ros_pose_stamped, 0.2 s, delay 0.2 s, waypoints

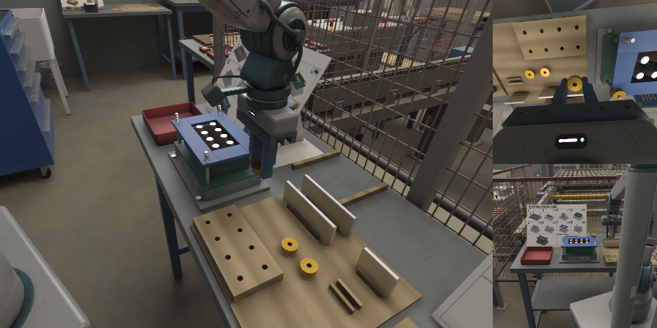R 489 -158 128, -1 1 -100, 36 93 1, 27. Base. Camera 143 -404 427, 64 51 -57, 64 -76 3
pose: {position: {x: 0.4893, y: -0.1578, z: 0.1284}, orientation: {x: -0.185, y: -0.983, z: -0.004, w: 0.004}}
gripper: {position: 0.0270}
base: {forward: 0.0000, left: 0.0000, turn_left: 0.000}

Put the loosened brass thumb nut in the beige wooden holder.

pose: {position: {x: 0.4838, y: -0.2041, z: 0.0555}, orientation: {x: -0.182, y: -0.983, z: 0.002, w: 0.002}}
gripper: {position: 0.0178}
base: {forward: 0.0001, left: 0.0000, turn_left: -0.001}
